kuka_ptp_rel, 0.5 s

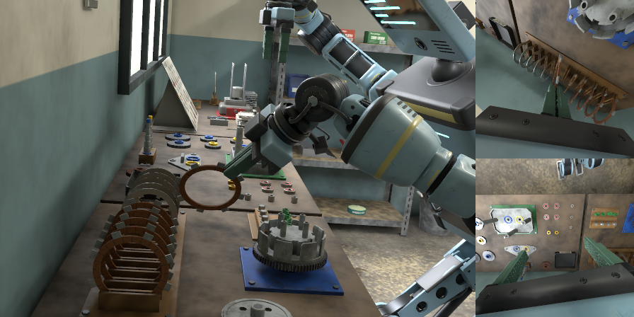R joints 169 49 -97 92 -58 115 -131, 458 -295 361, 0 0 -100, 0 100 0, 110. L joints 111 40 -55 87 81 -70 36, 686 183 189, 50 -50 -70, 22 86 -46, 2. Torso joints 282. Base. Camera 946 1064 434, -28 -93 -24, -96 27 8

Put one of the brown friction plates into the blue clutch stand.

R: PTP_REL {A1 0.06, A2 -0.10, A3 0.04, A4 -0.11, A5 0.04, A6 0.06, A7 0.02}
L: PTP_REL {A1 -9.36, A2 9.90, A3 8.61, A4 5.02, A5 20.89, A6 2.39, A7 -1.59}
L: GRIP(0.0)
